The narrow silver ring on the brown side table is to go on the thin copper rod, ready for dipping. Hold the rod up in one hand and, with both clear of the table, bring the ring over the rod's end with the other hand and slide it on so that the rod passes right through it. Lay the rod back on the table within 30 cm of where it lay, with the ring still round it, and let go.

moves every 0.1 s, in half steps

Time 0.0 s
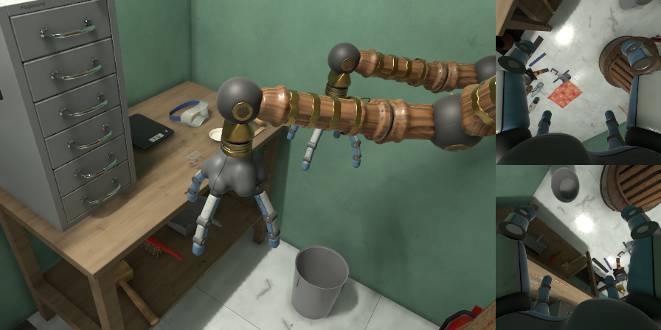C537 R568662492500600500444500417195t500390679i609500679m500609679r391500679e672596496 L502650402500600500556500583196t500610679i610500679m500390679r390500679e605587409

R500498496 L500500496
Li503500499r497500499
Li513500495r487500495
L502498498i523500489r477500489
Li529500483r471500483
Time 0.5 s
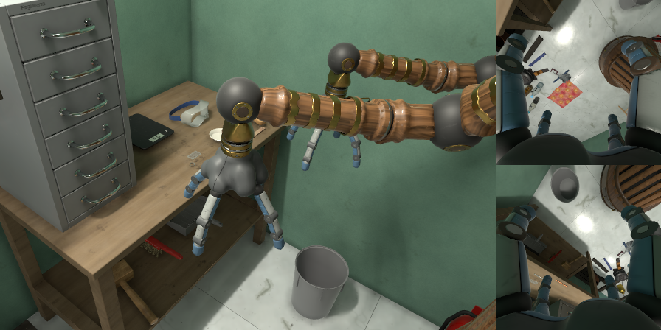C537 R568661492500600500444500417195t500390679i609500679m500609679r391500679e672596496 L502650402500600500556500583196t500610679i626500672m500390679r374500672e605587409

Li523500484r477500484
Li515500489r485500489
Li508500494r492500494
hold
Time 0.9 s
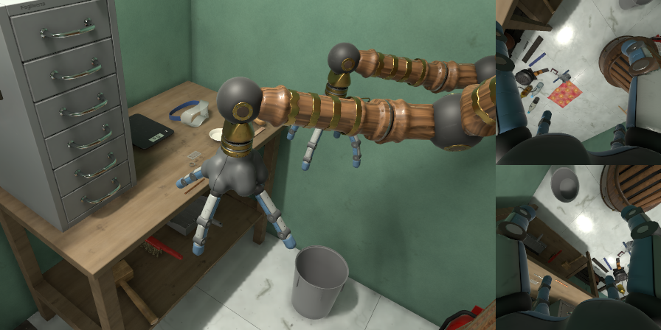C537 R568661492500600500444500417195t500390679i609500679m500609679r391500679e672596496 L502650402500600500556500583196t500610679i646500658m500390679r354500658e605587409

hold
Ri503500499r497500499
Ri513500494r487500494
Ri523500489r477500489
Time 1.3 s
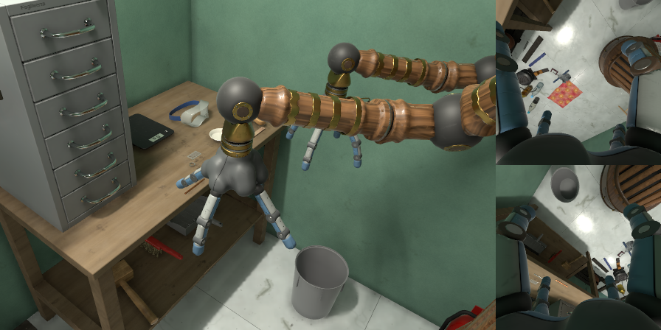C537 R568661492500600500444500417195t500390679i616500676m500609679r384500676e672596496 L502650402500600500556500583196t500610679i645500659m500390679r355500659e605587409

Ri526500486r474500486
Ri522500486r478500486
Ri516500488r484500488
hold
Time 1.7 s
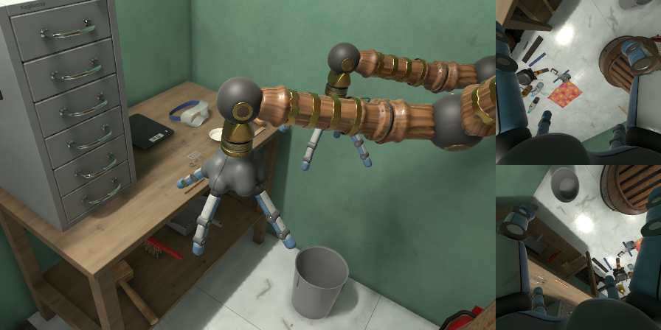C537 R568661492500600500444500417195t500390679i643500660m500609679r357500660e672596496 L502650402500600500556500583196t500610679i645500659m500390679r355500659e605587409

hold
R500496500t500501500 L500498500t500499500m500501500
R490488505t500506500m500494500 L495492514500508500500t500494500m500506500
R477476514500498500500t500511500m500489500 L488484531500518500500t500488500m500512500
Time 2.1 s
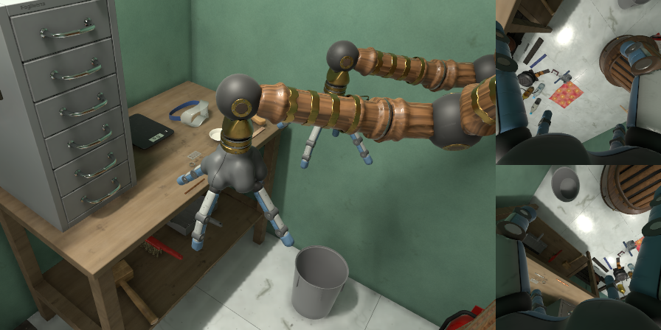C537 R566660493500600500444500417192t500394679i646500658m500606679r354500658e671596496 L501649404500600500560500580192t500606679i645500659m500394679r355500659e605586409

R462462525500496498500t500512500m500489500 L480476553500528500500t500489500m500512500
R451452532498494498500t500509500m500489500 L472468572500538502500t500491500m500511500
R441442540498494498500t500506500m500489500 L469462586502544502500t500494500m500511500
R437436543500494498500t500505500m500489500 L469460592502546502500t500495500m500511500
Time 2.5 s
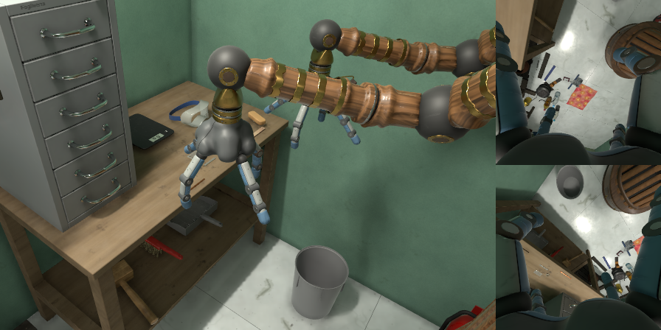C537 R555649501503600499448500415166t500406679i646500658m500591679r354500658e659589504 L495642421499600499581501559165t500594679i645500659m500409679r355500659e600584412

R435432543500494498500t500505500m500489500 L469458592502546502500t500495500m500511500
R437434541498494498500t500507500m500489500 L469456592502546502500t500493500m500511500
R437434543498494500500t500507500m500489500 L469456592502548502500t500492500m500511500e453458533
R435434543500494500500t500508500m500489500 L469456592502548502500t500492500m500512500
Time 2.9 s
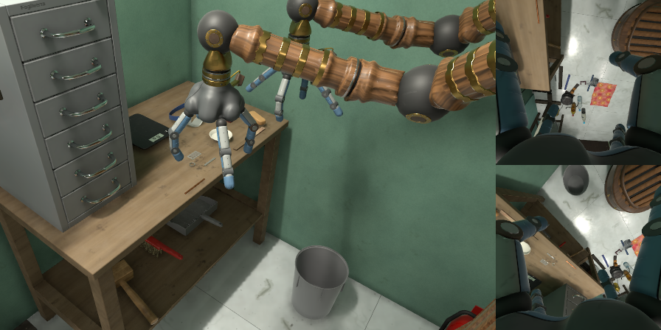C537 R540635512505600498452500412145t500414679i646500658m500578679r354500658e643577513 L488632443499600499597501526144t500585679i645500659m500422679r355500659e591577418

R435432543500494500500t500508500m500489500 L469458592502546502500t500492500m500512500
R435434543500494498500t500508500m500489500e424428524 L467458592502546502500t500492500m500512500
R435434543500494498500t500508500m500488500e424424520 L467458592504546502500t500492500m500512500
R437434543500496500500t500508500m500488500 L467456592504546502500t500492500m500512500
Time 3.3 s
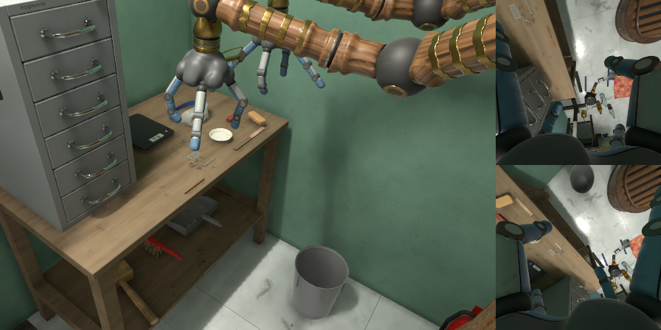C537 R527623521507600497456501410125t500423679i646500658m500567679r354500658e627562518 L481625461498600500600502495123t500577679i645500659m500434679r355500659e580567423

R441436540498496500500t500508500m500488500 L469456592504548502500t500492500m500512500
R447444534500496500500t500509500m500487500 L471456592504548502500t500490500m500512500
R460456525500496500500t500511500m500487500 L471460588504544502500t500489500m500513500
R473468518t500512500m500487497 L474462578502540502500t500488500m500513496
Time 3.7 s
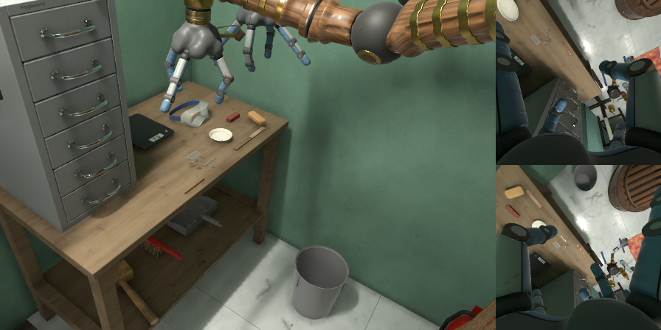C537 R515610530508600496459499409095t500436679i646500658m500551679r354500658e614549518 L473615484497600500590502457093t500563679i645500659m500450679r355500659e566553427

R487482507t500512500m500487491 L479470561504530502500t500488500m500513491
Rt500513500m500488488 L487478541504522500500t500487500m500511488
Rt500513499m500488487 L497488518504512500500t500487498m500512487
Rt500513494m500489492 L502492502t500487493m500511492
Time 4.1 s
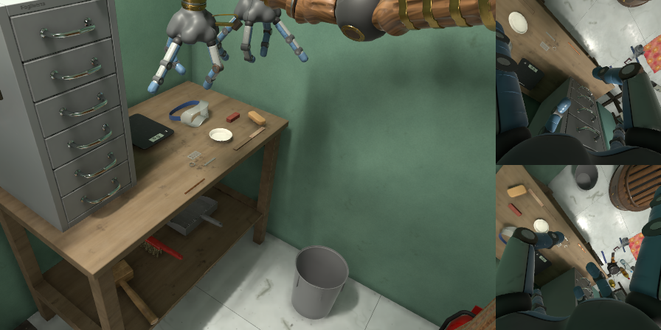C537 R514609530508600496459500409063t500452679i646500658m500535666r354500658e612547518 L470611492497600501583503444062t500547678i645500659m500466665r355500659e557543428

Rt500513488m500489495 Lt500488489m500511496
Rt500511487m500491498 Lt500490488m500507499
Rt500511489 Lt500488490m500506499
Rt500510495 Lt500490494m500506499
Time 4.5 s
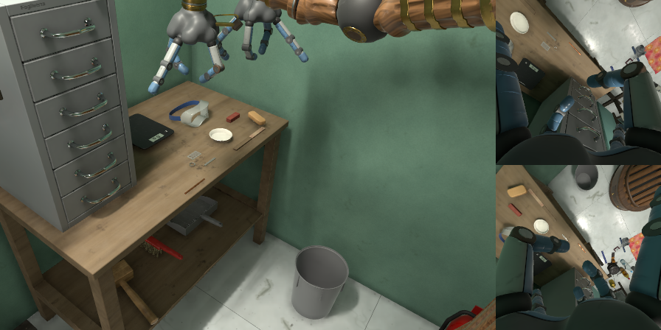C537 R514609530508600496459500409038t500467664i646500658m500525663r354500658e612547518 L470611492497600502583504445038t500532664i645500659m500475663r355500659e557544428

R500496494t500508498 Lt500492497m500505500
Rt500505499 L503498492t500495499
Rt500504499 Lt500496500
Rt500494501m500497498 Lt500496500
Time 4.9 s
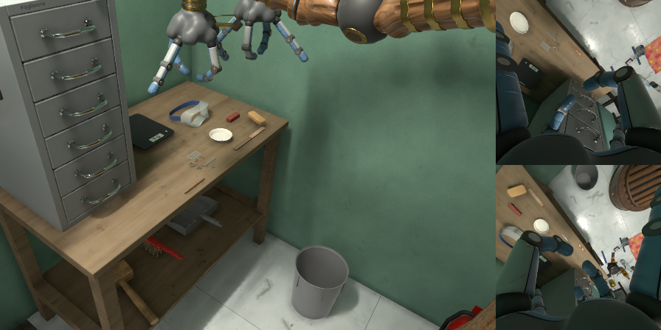C537 R514609530508600496459500409031t500474663i646500658m500524663r354500658e612547518 L470611492497600502583504445026t500525663i645500659m500479663r355500659e558544428

Rt500502500m500500501 Lt500499500
Lt500497498i499500500m500505497r501500500
R500500496m500501501 L502498496t500499499i501500499m500501499r499500499
R502504496 L502504496t500496498i499500500m500505496r501500500
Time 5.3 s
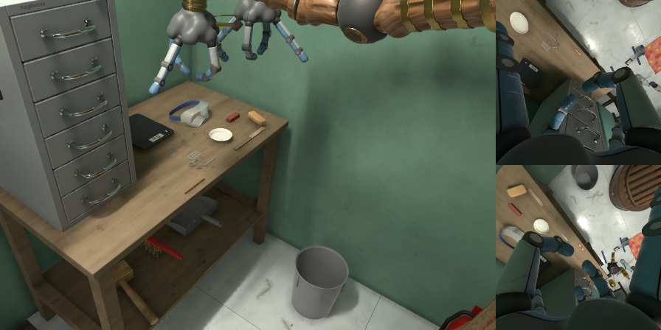C537 R514609530508600496459500409029t500475663i646500658m500524663r354500658e612547518 L470612492497600502583504445021t500523662i642500661m500482661r358500661e558544428

R502510496e488504497 L502510494t500494496i498500501m500508494r502500502e484496499
R502516496e488512497 L502518494t500493496i494500505m500510493r506500505e486506501
R500524496e488520495 L502524496t500501503i507500494m500495504r494500495e484514499
R500530496e488526495 L502528496t500503504i511500491m500491506r495500496e482520497
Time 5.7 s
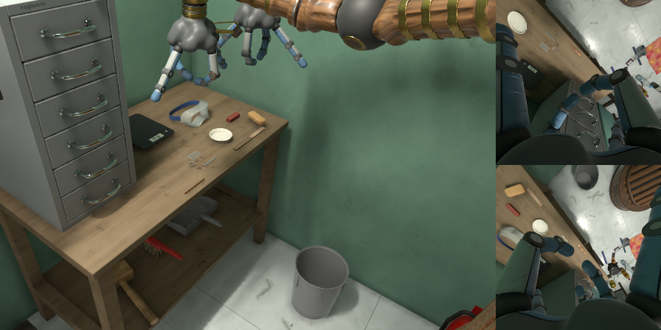C537 R514614530508600496459500409029t500476663i646500658m500524663r354500658e612551519 L470617492497600502583504445013t500518661i640500663m500486659r360500663e558548428

R502536496e488532493 L502536496i509500492e480526494
R502540496e488536493 L500542496r496500496e480528494
R500546496e488538493 L500548494i502500498e480532494
R500546496e488540493 L502546494i504500496e482534495
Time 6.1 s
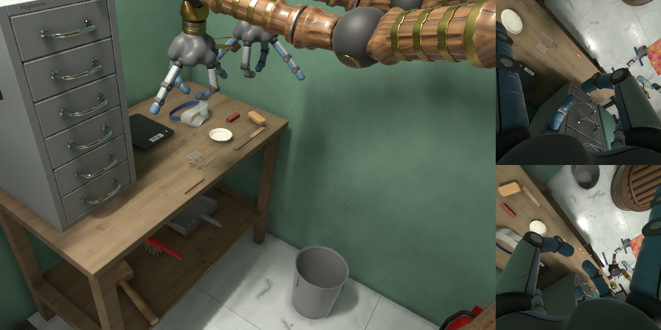C537 R514623530508600496459500409029t500476663i646500658m500524663r354500658e612560518 L470625492497600502583504445022t500520663i643500661m500479663r355500659e558556428

R502542496e488538493 L502542494e482534495
R502538496e488536495 L502538496e482532495
R502540496e488538495 L502540496e482532495
R502540496e488538495 L502540496e482532497
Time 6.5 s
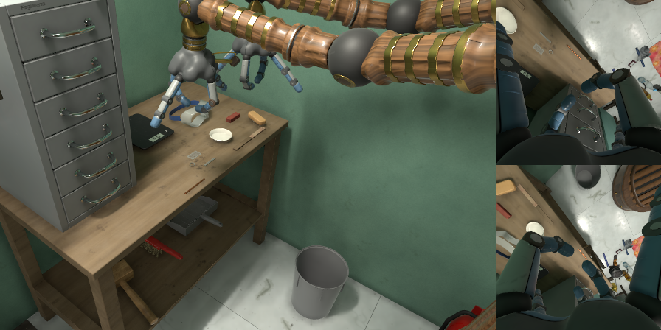C537 R514634530508600496459500409029t500476663i646500658m500524663r354500658e612569518 L470636492497600502583504445022t500520663i643500660m500479663r354500657e558566428

R502540496e488538495 L502540494e482532495
R500540496e488536493 L502540494e482532495
R500538496e488534493 L502538494e482530495
R502534496e488532495 L502536496e482528497
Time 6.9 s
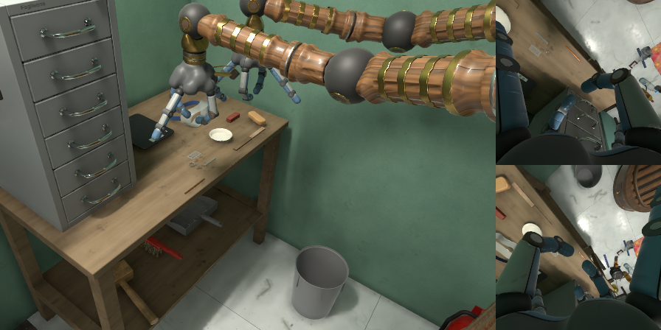C537 R514643530508600496459500409029t500476663i646500658m500524663r354500658e612579518 L470645492497600502583504445022t500520663i643500660m500479663r354500657e558575428

R502534496e488534495 L502534496e484528497
R502538496e488536495 L502538496e482530497
R502540496e488536495 L502540496e482530497
R500538498e488536495 L500538496e482530497
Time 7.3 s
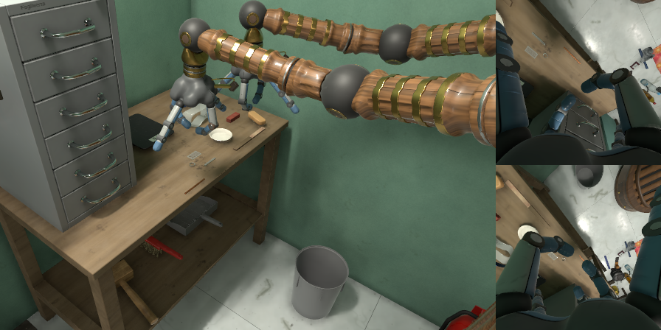C537 R514652530508600496459500409029t500476663i646500658m500524663r354500658e612587518 L470654492497600502583504445022t500520663i643500660m500479663r354500657e558584428

R500538498e488538493 L500538496e484532497
R502538496e488538495 L502540494e484534495
R502538496e490536495 L502538494e484532495
R502536496e488534495 L502536496e484530497
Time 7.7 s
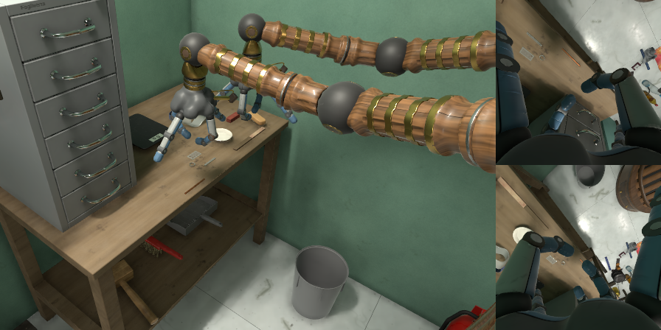C537 R514660530508600496459500409029t500476663i646500658m500524663r354500658e612596518 L470662492497600502583504445022t500520663i643500660m500479663r354500657e558593428

R500540496e488536495 L502540496e484532495
R500540496e488536495 L502540496e484532495
R502538498e488536495 L500538496e484530497
R502538498e490538495 L500538496e484532497
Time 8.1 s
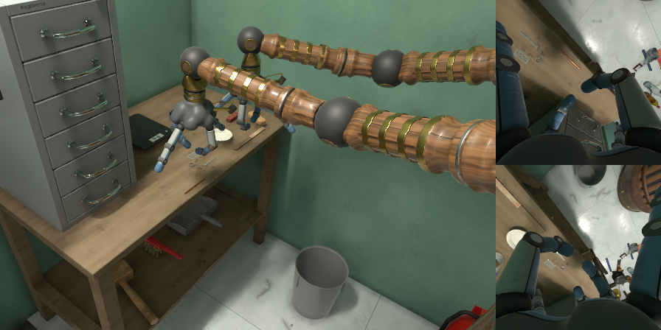C537 R514670530508600496459500409029t500476663i646500658m500524663r354500658e612605518 L470672492497600502583504445022t500520663i643500660m500479663r354500657e558602428

R502540496e490540493 L502540494e484536495
R500538496e488536493 L502538494e484532495
R500534496e488532495 L502536496e484528497
R502536496e490534495 L502536496e484530497
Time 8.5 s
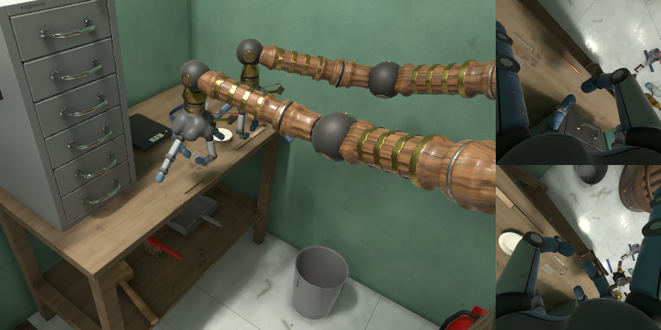C537 R514678530508600496459500409029t500476663i646500658m500524663r354500658e612614518 L470681492497600502583504445022t500520663i643500660m500479663r354500657e558611428

R502538498e490536495 L502538496e484530495
R502536498e490534495 L500536496e484530497
R500536496e490536495 L500538496e484532497
R500540496e490538495 L502538496e484534497
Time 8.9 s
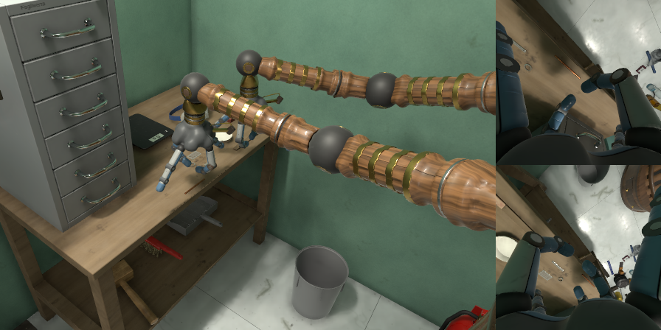C537 R514687530508600496459500409029t500476663i646500658m500524663r354500658e612623518 L470690492497600502583504445022t500520663i643500660m500479663r354500657e557619428

R500540496e490538495 L502538496e486534497
R502542498e490540495 L502542496e484534495
R502538498e490538495 L502540496e484532495
R502536496e490536495 L500538496e486530497
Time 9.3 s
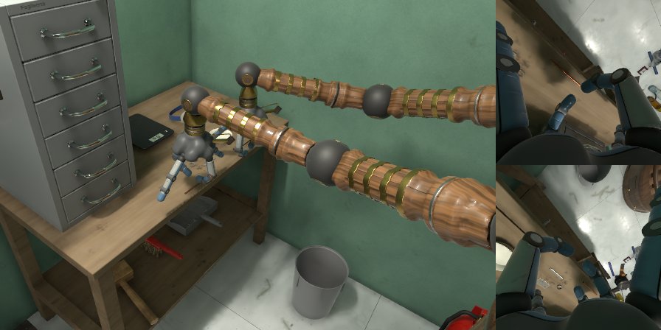C537 R514696530508600496459500409029t500476663i646500658m500524663r354500658e612632518 L470699492497600502583504445022t500520663i643500660m500479663r354500657e557629428

R500536496e490536495 L500536496e486532497
R500534498e490536495 L502534496e486532497
R500528498e490532497 L502528496e488530497
R502522496e490526497 L502520496e488522497
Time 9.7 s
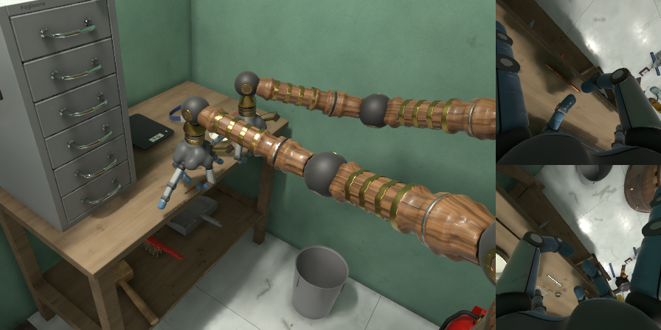C537 R514704530508600496459500409029t500476663i646500658m500524663r354500658e612641518 L470706492497600502583504445022t500520663i643500660m500479663r354500657e558637428

R502516496e490516495 L502514496e486512497
R500508498e490508495 L502508498e484502497
L500504496
hold
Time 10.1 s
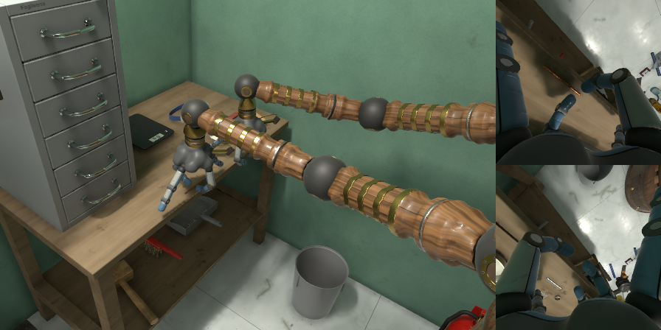C537 R514706530508600496459500409029t500476663i646500658m500524663r354500658e612644518 L470708492497600502583504445022t500520663i643500660m500479663r354500657e558640428

hold
R502500496
hold
L500502500t500498500i503500497m500502500
L491508507t500496498i502500498m500506497r502500502
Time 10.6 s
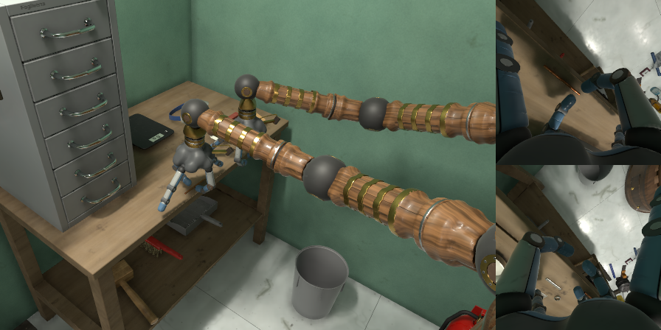C537 R514706530508600496459500409029t500476663i646500658m500524663r354500658e612644518 L470708492497600502583504445022t500520663i643500660m500479663r354500657e557640428

L485516515t500498500i503500497m500502500r500500501
L487520511t500496498i502500498m500507496r503500502
L494520504t500492495i499500501m500512492r507500506
L498516500502502500500t500501501i505500496m500499501r499500499
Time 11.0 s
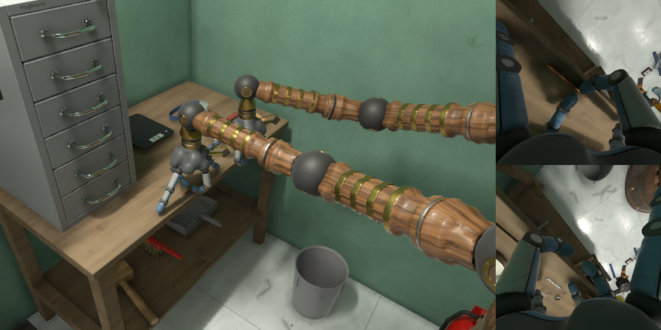C537 R514706530508600496459500409029t500476663i646500658m500524663r354500658e612644518 L467713495497600501583503445008t500515660i641500662m500487659r359500662e549635426

L502512498i505500496m500495504r497500497
L504508496r491500492
Lr495500496
Lt500502502
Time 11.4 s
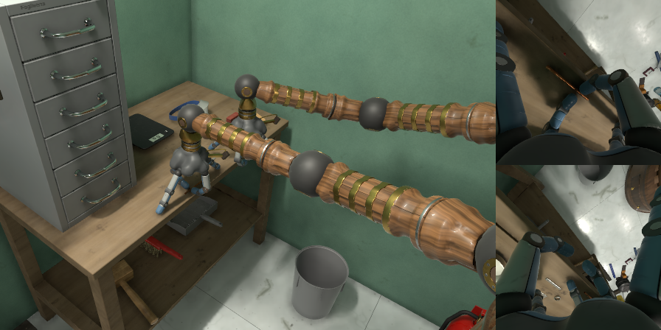C537 R514706530508600496459500409029t500476663i646500658m500524663r354500658e612644518 L467715496497600502583503444015t500517661i645500658m500483662r357500660e548635425

Lr497500497
hold
Lt500503503m500499501
Lt500499502m500502501
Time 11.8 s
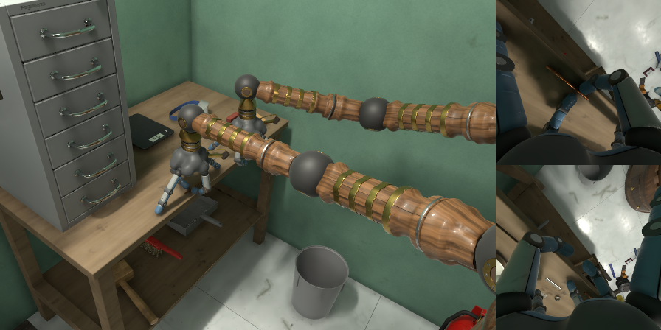C537 R514706530508600496459500409029t500476663i646500658m500524663r354500658e612644518 L467715496497600502583503444015t500517662i646500658m500482663r354500657e548635425

L502500494t500497501m500504500
Lt500496501m500505500
L502500494t500496501m500505500
Lt500496501m500505500
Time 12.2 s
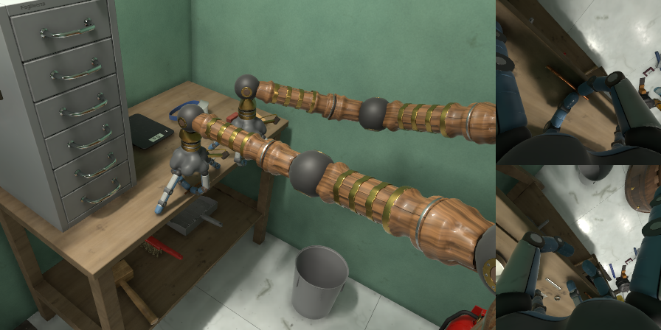C537 R514706530508600496459500409029t500476663i646500658m500524663r354500658e612644518 L467715496497600502583503444005t500512662i646500658m500488663r354500657e548635425

Lt500496501m500505500
Lt500496501m500505500
Lt500500499m500501499
L504500494t500499498i497500502m500504496r504500504
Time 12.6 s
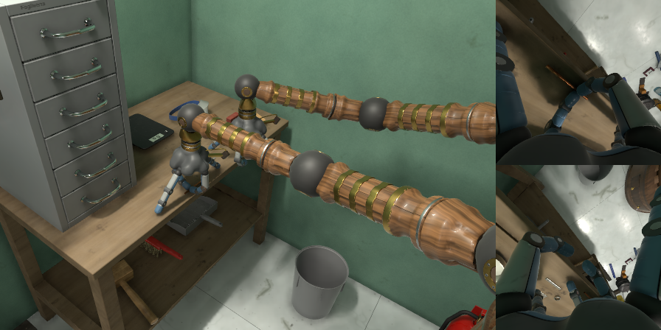C537 R514706530508600496459500409029t500476663i646500658m500524663r354500658e612644518 L467714496497600502583504444001t500510663i646500658m500490664r354500657e548635425

L504500494t500498497i493500506m500505495r507500506
Lt500497498i492500506r507500506
Li492500506m500504498r508500506
Li492500506r508500506
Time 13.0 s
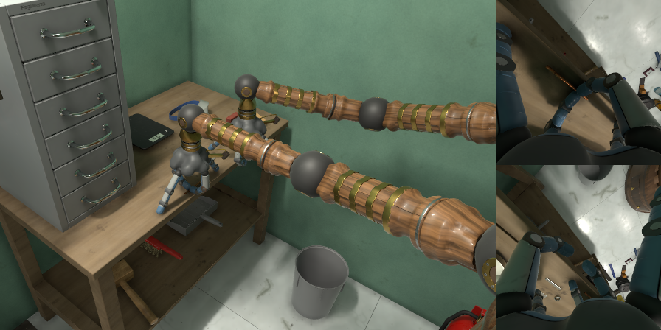C537 R514706530508600496459500409029t500476663i646500658m500524663r354500658e612644518 L467715495497600502583503444000t500510662i638500664m500491662r360500663e549635425

Li492500506r508500506
Li492500505r508500506
L502496494i492500505r508500506
L502482494i492500505r508500505
